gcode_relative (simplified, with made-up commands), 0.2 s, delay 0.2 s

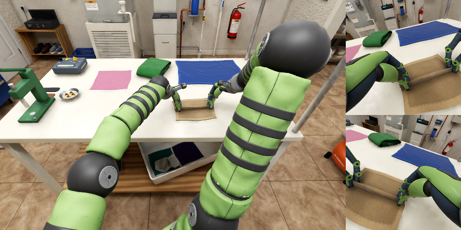R 371 -679 663, 19 24 -95, 78 -63 0, 3, tips 14 28 146, 23 44 145, 6 49 143. L 472 -551 663, -21 -27 -94, -78 63 0, 2, tips 15 -28 146, 25 -44 144, 6 -47 144. Camera 30 -63 1235, 51 -52 -69, -71 -70 0

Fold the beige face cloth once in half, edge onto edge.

T1 G91 G1 X-14.7 Y11.8 Z29.9 A0.0 B0.0 C0.0 S0.0
T2 G91 G1 X-14.1 Y12.0 Z28.5 A0.0 B0.0 C0.0 S0.0
